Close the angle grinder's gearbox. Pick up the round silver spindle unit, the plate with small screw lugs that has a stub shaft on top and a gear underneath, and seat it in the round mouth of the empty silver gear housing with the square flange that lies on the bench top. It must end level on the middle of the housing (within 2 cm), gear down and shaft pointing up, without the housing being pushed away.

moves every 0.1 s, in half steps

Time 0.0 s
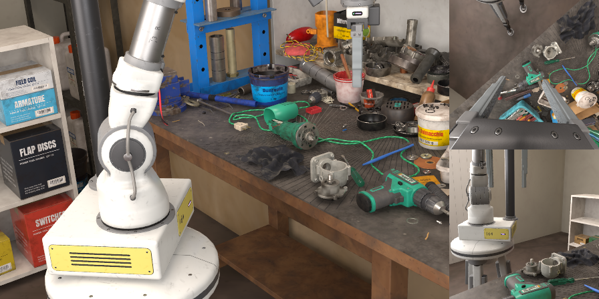C522 R556605588500600500519500598080e475533561

R500500500500500500476
R495512509500510500500
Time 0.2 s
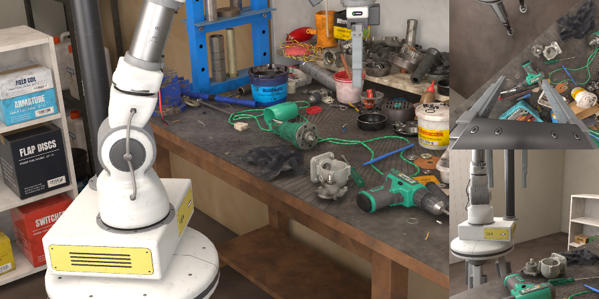C522 R556605588500600500519500598073e475533561

R486532522500528500500
R478558537500542500500
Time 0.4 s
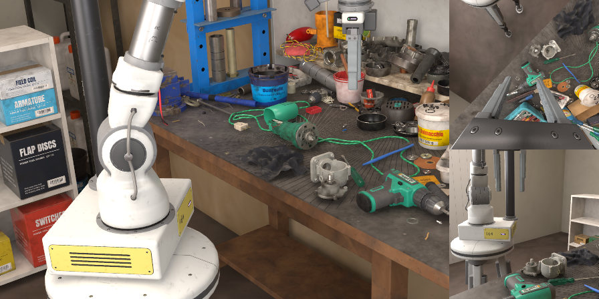C522 R554609590500600500530500595056e475533561

R473580547500550500500
R471596549500554500500
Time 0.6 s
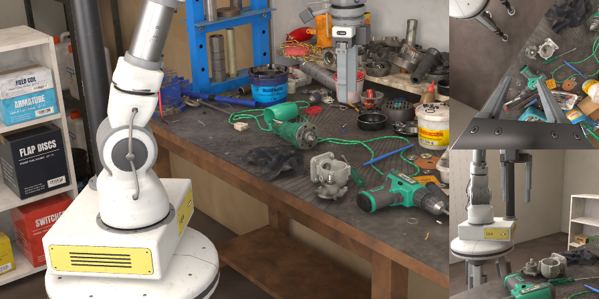C522 R551618596500600500547500588056e475533563

R473604547500554500500
R474606541500554500500
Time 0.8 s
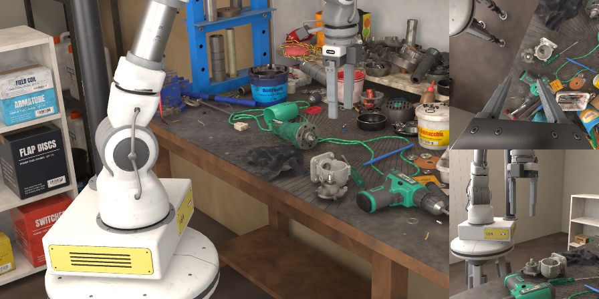C522 R549629600500600500562500578056e476534565

R478608539500554500500
R481602530500556500500
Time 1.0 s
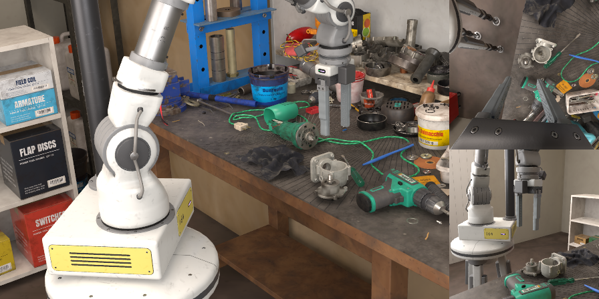C522 R546640604500600499576501565056e479536568

R486592524502556500500
R490570515502548498500
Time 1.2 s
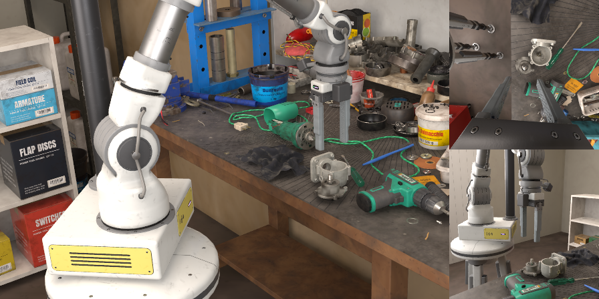C522 R545648606500600500587500549056e482537571

R495550511500538500500
R497528506500524500500
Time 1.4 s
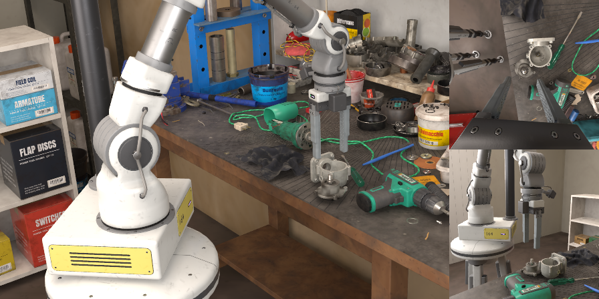C522 R545653607500600500592501538056e484539573

R500514502
hold
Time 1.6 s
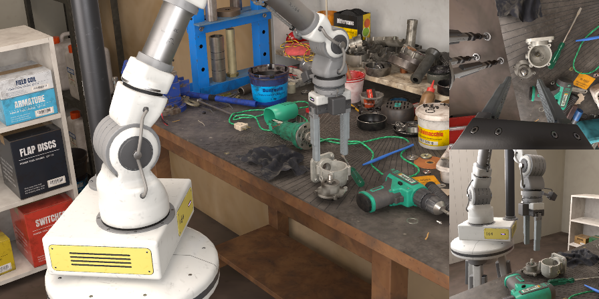C522 R545654607500600500593500536056e485539573

hold
R498520502
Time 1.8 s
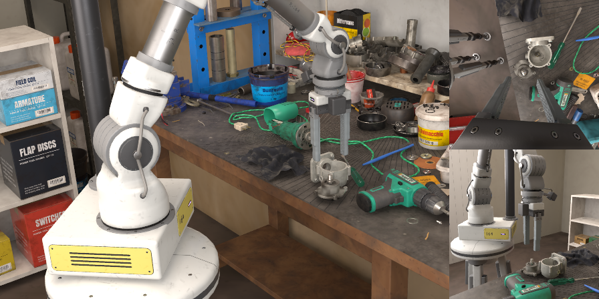C522 R545654607500600500593500536056e485539573

R498542502
R498560502
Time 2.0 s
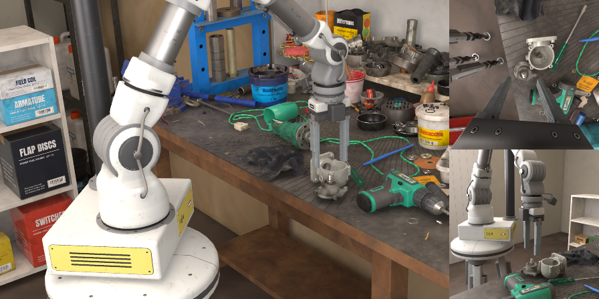C522 R544659607500600500593500536056e486540574

R500562500
R500558500
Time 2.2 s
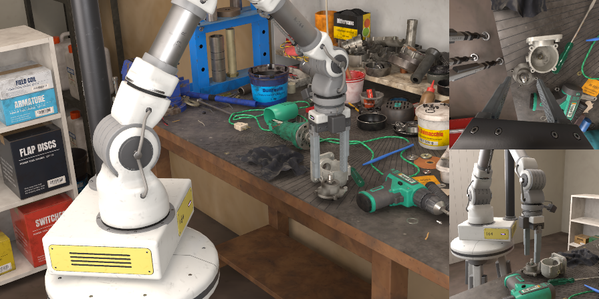C522 R544665607500600500593500536056e489543576

R500550500
R500534500
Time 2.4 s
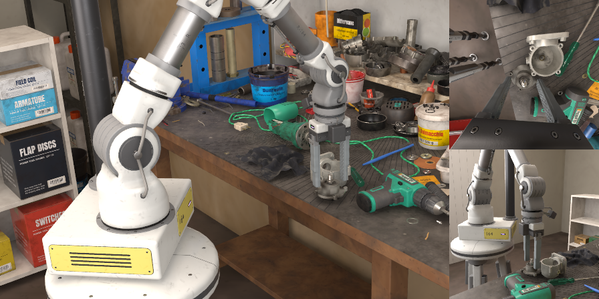C522 R544670607500600500593500536056e492545578

R500522500
hold
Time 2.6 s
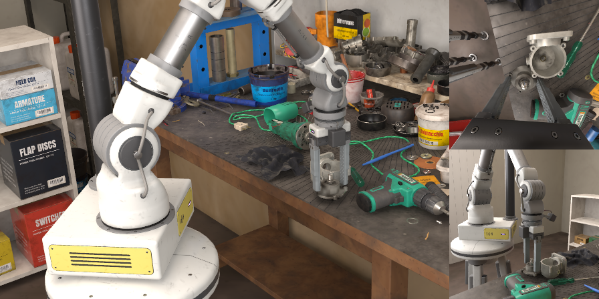C522 R545672607500600500593500536056e493546578

R500504500
hold
hold
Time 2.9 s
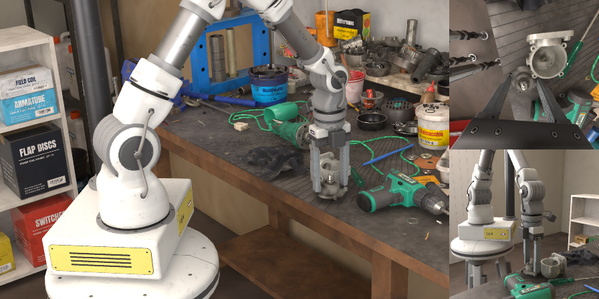C522 R545672607500600500593500536056e494546578

R500500500500500500460
R500500500500500500460
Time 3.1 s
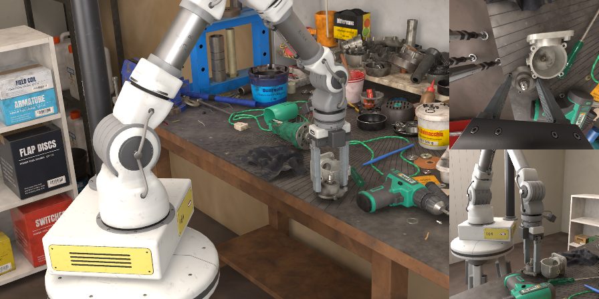C522 R544672607500600500593500536046e494546578

R500500500500500500460
R500500500500500500461
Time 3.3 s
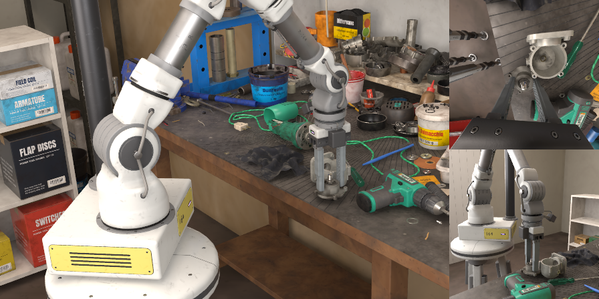C522 R545672607500600500593500536038e494546578

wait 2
R500498498
R498494496
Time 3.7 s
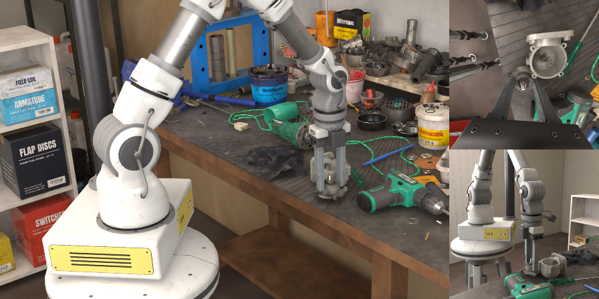C522 R545672607500600500593500536038e494546578

R497488490
R497484486
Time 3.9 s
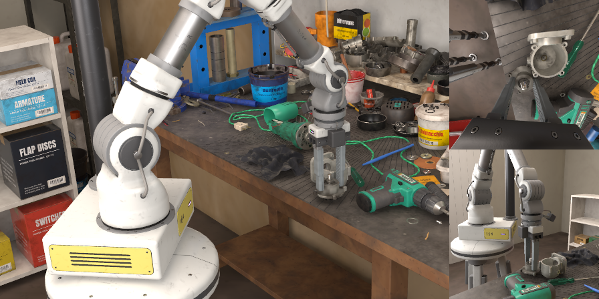C522 R544671606500600500593500536038e493545578

R497470486
R497450492
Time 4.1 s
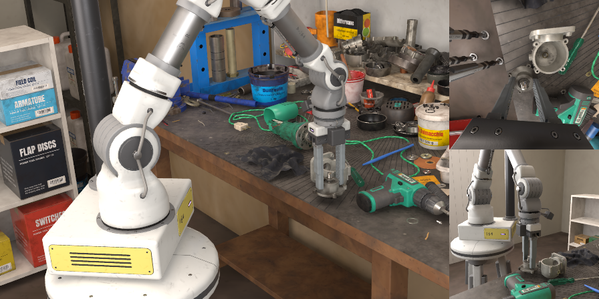C522 R544669605500600500593500536038e491544576

R500436504500506500500
R506434517500516500500
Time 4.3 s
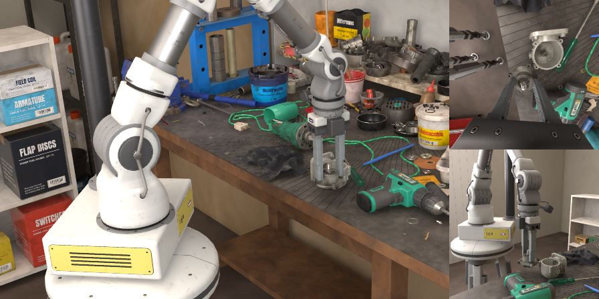C522 R544663605500600500594500535038e488541575

R510448533500524500500
R514470553500530500500
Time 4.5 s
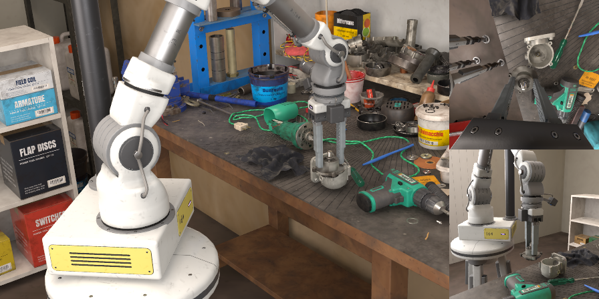C522 R545657608500600500596500528038e486540575

R517490563500534500500
R517502563500534500500
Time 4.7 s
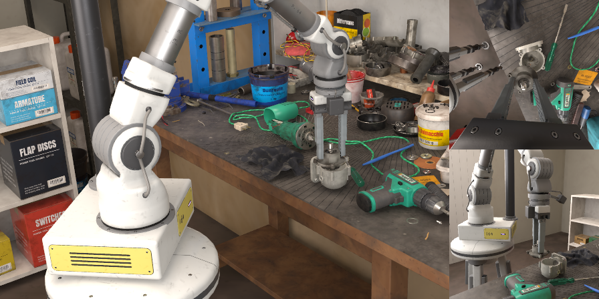C522 R546656614500600500599500516038e487542579

R513506551500530500500
R510508535500524498500
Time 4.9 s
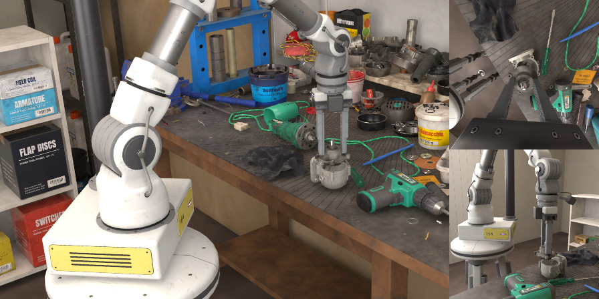C522 R548657619499600500600501505038e488544582

R504508522500516498500
hold
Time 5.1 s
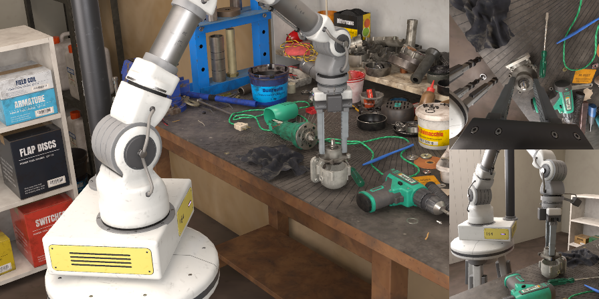C522 R548658622500600500600500499038e489545584

R502500502
hold
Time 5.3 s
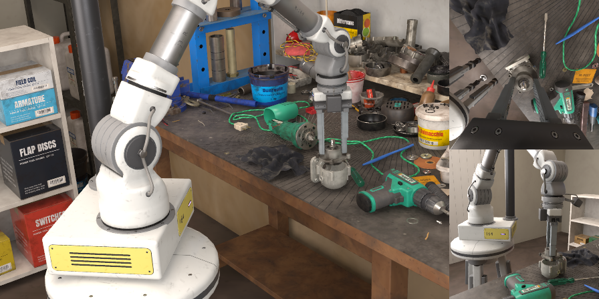C522 R548658622500600500600500498038e489545585

hold
R500506500
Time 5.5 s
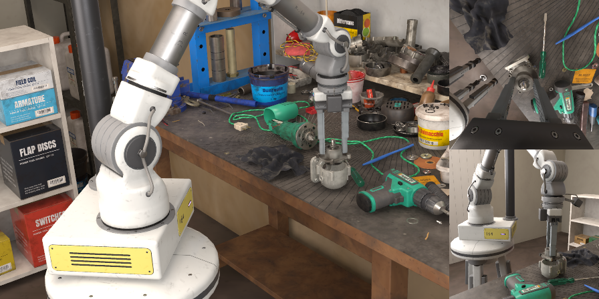C522 R548658622500600500600500498038e489545585

R500516500
R500520500
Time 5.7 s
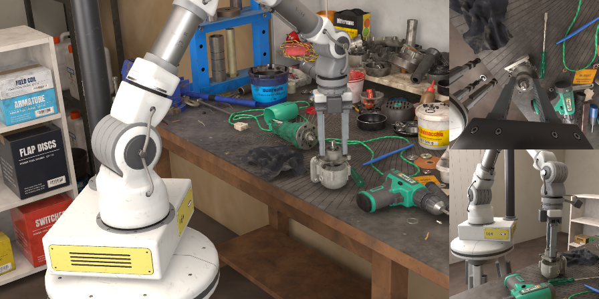C522 R548659622500600500600500498038e490546585

R500518500
R500514500
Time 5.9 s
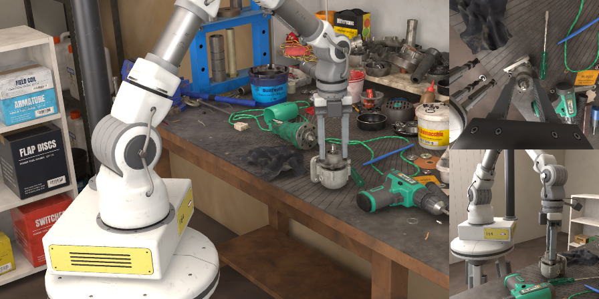C522 R548661622500600500600500498038e490547586

R500512500
hold
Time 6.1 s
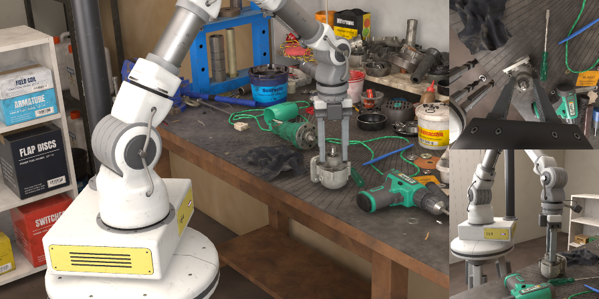C522 R548663622500600500600500498038e491547586

R500502500
hold
hold
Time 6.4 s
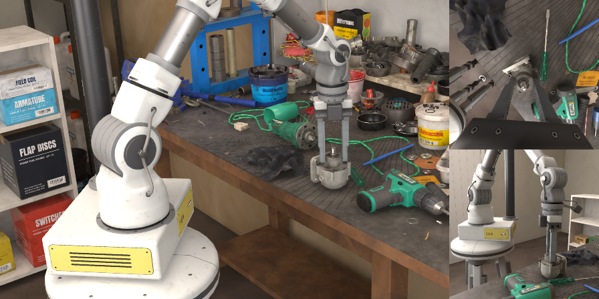C522 R548663622500600500600500498038e491547586

R500502500500500500518
hold
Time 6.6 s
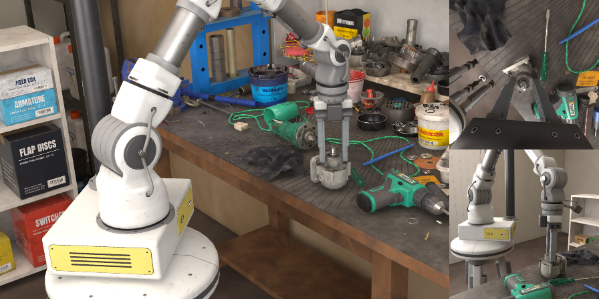C522 R548663622500600500600500498046e491547586

hold
hold
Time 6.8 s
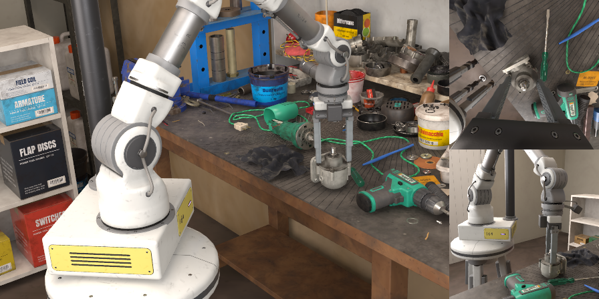C522 R548663622500600500600500498056e491547586

R500494500
R500482500
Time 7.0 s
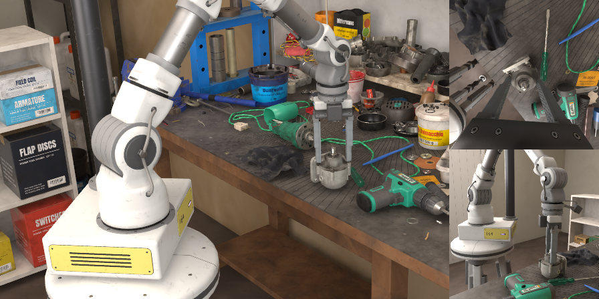C522 R548662622500600500600500498056e491547586

R500460500
R500438500
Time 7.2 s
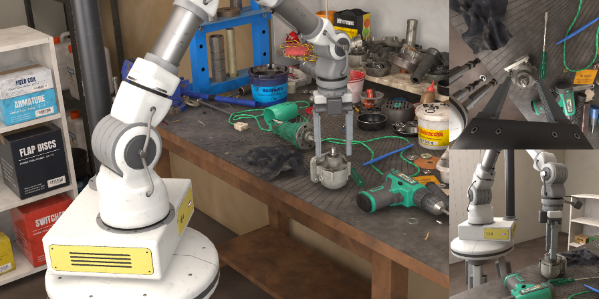C522 R548658622500600500600500498056e490546585

R500420500
R500408500
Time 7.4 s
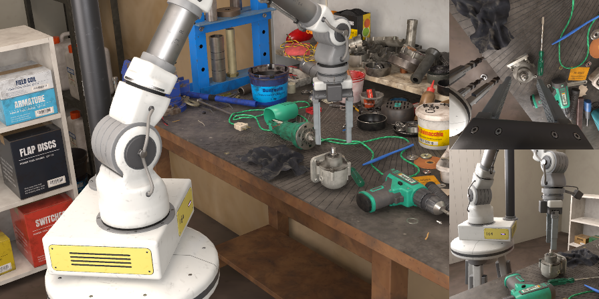C522 R548649622500600500600500498056e487543583

R500412500
R500430500
